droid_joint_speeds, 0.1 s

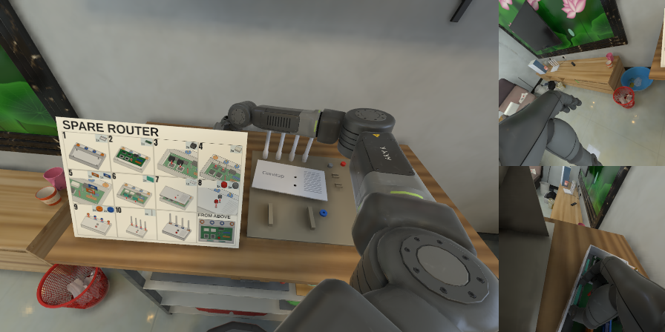R joints 86 59 -90 86 102 -43 0, 564 -268 49, -12 26 -96, 91 42 0, 22, tips 15 21 124, 15 71 126, 7 44 65, -10 42 58, -22 41 52. L joints 85 103 -32 127 99 -95 37, 297 418 327, 0 0 -100, -98 -17 0, 96, tips 15 12 123, 21 -106 124, 4 -106 125, -13 -107 122, -28 -104 102. Torso joints 221. Base. Head -39 40. Camera 112 -53 531, 52 -48 -71, -63 -77 7

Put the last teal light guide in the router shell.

[-0.05, -0.02, 0.00, -0.03, -0.01, 0.05, -0.02, 0.93, 0.000, 0.000, 0.000, 0.000, 0.000, 0.000, 0.000, 0.000, 0.000, 0.000, 0.000, 0.000, 0.000, 0.000, 0.000, 0.00, 0.00, 0.00, 0.00, 0.00, 0.00, 0.00, 0.00, 0.000, 0.000, 0.000, 0.000, 0.000, 0.000, 0.000, 0.000, 0.000, 0.000, 0.000, 0.000, 0.000, 0.000, 0.000, 0.000, 0.000, 0.000, 0.00, 0.00, 0.00]
